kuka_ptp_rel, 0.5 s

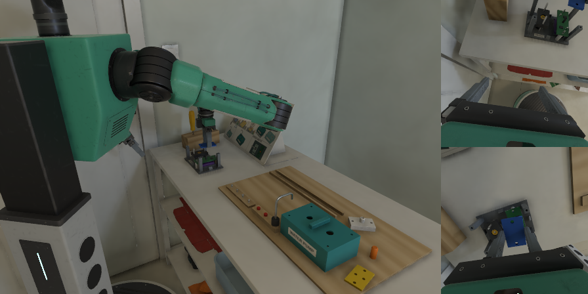R joints 51 51 -66 110 -113 91 -67, 515 -264 115, -2 0 -100, -86 -51 1, 43. L joints 14 23 -43 124 27 -85 3, 450 35 96, 33 -41 -85, -78 -63 0, 110. Torso joints 705. Base. Camera -644 -571 610, 90 19 -40, 20 -98 -3

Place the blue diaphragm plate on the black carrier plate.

R: PTP_REL {A1 1.80, A2 -8.50, A3 -2.70, A4 -8.61, A5 -2.64, A6 -0.90, A7 -6.37}
R: GRIP(34.8)
L: PTP_REL {A1 -0.04, A2 0.01, A3 -0.03, A4 0.11, A5 -0.07, A6 -0.03, A7 0.04}
